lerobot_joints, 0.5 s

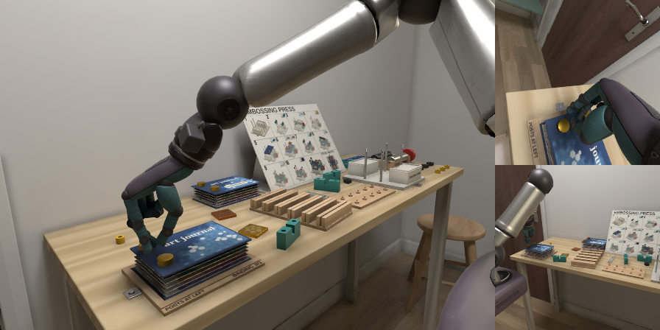R joints 31 44 69 107 -61 27 23, 514 229 86, 1 1 -100, 71 70 1, 1, tips 12 36 120, 27 53 127, 5 50 126, -10 40 66, -22 39 59. Torso joints 582. Base. Camera 83 433 298, 71 -67 -21, -69 -72 -3
{"j1.pos": 30.7, "j2.pos": 43.5, "j3.pos": 68.6, "j4.pos": 107.1, "j5.pos": -61.5, "j6.pos": 26.7, "j7.pos": 23.0, "grip.pos": 1, "thumb_x.pos": 12.5, "thumb_y.pos": 35.9, "thumb_z.pos": 119.9, "index_x.pos": 26.8, "index_y.pos": 53.0, "index_z.pos": 126.5, "middle_x.pos": 4.9, "middle_y.pos": 50.3, "middle_z.pos": 126.5, "ring_x.pos": -10.0, "ring_y.pos": 40.4, "ring_z.pos": 65.7, "little_x.pos": -21.8, "little_y.pos": 39.2, "little_z.pos": 59.2, "t1.pos": 582.5, "forward.pos": 0.0, "left.pos": 0.0, "turn_left.pos": 0.0}

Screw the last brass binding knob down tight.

{"j1.pos": 31.0, "j2.pos": 43.5, "j3.pos": 69.2, "j4.pos": 106.7, "j5.pos": -60.8, "j6.pos": 27.4, "j7.pos": 22.4, "grip.pos": 0, "thumb_x.pos": 16.2, "thumb_y.pos": 53.2, "thumb_z.pos": 112.7, "index_x.pos": 21.2, "index_y.pos": 38.0, "index_z.pos": 121.0, "middle_x.pos": 4.7, "middle_y.pos": 37.8, "middle_z.pos": 118.2, "ring_x.pos": -10.0, "ring_y.pos": 40.5, "ring_z.pos": 63.0, "little_x.pos": -20.8, "little_y.pos": 39.2, "little_z.pos": 56.4, "t1.pos": 582.5, "forward.pos": 0.0, "left.pos": 0.0, "turn_left.pos": 0.0}
